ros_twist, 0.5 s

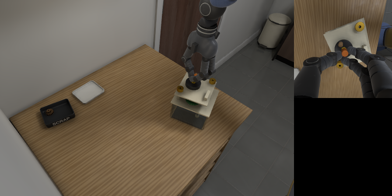R 627 -170 207, 1 1 -100, -98 18 -1, 3, tips 0 -13 176, 15 20 178, -15 6 177. Base. Camera 386 428 754, 41 -53 -74, -77 -63 3

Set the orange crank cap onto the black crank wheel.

twist: {linear: {x: 0.000, y: 0.000, z: -0.015}, angular: {x: 0.00, y: 0.00, z: 0.00}}
gripper: {position: 0.000}
thumb: {thumb_x: 0.000, thumb_y: 0.000, thumb_z: 0.000}
index: {index_x: 0.000, index_y: 0.000, index_z: 0.000}
middle: {middle_x: 0.000, middle_y: 0.000, middle_z: 0.000}
cmd_vel: {linear: {x: 0.000, y: 0.000}, angular: {z: 0.000}}
